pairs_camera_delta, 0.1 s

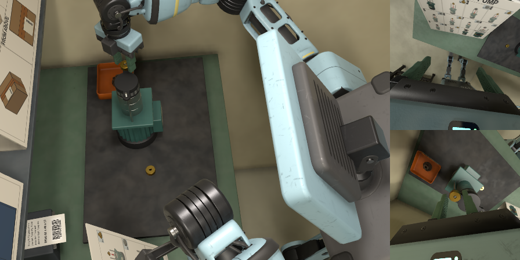R -178 -170 1394, 4 54 84, 81 48 -35, 35. L 12 223 900, 4 54 84, -22 -82 54, 110. Base. Camera 1337, -4 -54 -84

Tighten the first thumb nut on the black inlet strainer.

R: position x=-1 y=+0 z=+1 rotation rx=-1.1 ry=-15.7 rz=-24.3 | L: position x=+0 y=+0 z=+0 | base forward=+0 left=+0 turn_left=+0.0
